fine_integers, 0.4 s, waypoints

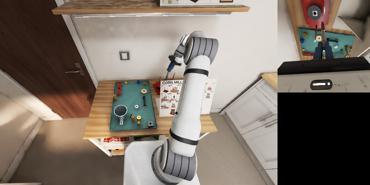R 669 -122 1121, -10 33 -94, -96 -29 0, 7. Base. Head -2 50. Camera 1 146 1638, 65 -2 -76, -4 -100 0
66924,-12244,112142,-23319,17265,4162,725,0,0,0,-372,8671

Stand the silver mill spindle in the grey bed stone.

70642,-13713,110189,-22426,18344,3919,0,0,-4,-4,-378,8670
